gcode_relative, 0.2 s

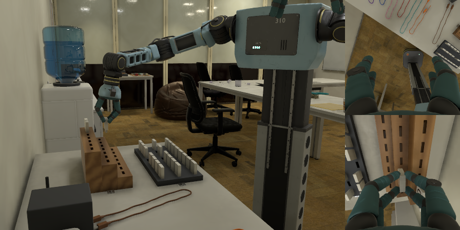R 510 -479 211, 16 -9 -98, 84 -52 18, 6, tips 19 -11 130, 19 11 130, -19 11 131, -19 -12 131. L 503 232 562, 0 0 -100, 0 -100 0, 112, tips 19 66 131, 19 -66 131, -19 -66 131, -19 66 131. Base. Camera 1240 457 468, -76 -62 -20, -64 77 1

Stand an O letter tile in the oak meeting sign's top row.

T1 G91 G1 X20.6 Y-22.6 Z3.7 A0.3 B0.1 C0.0 S0.0
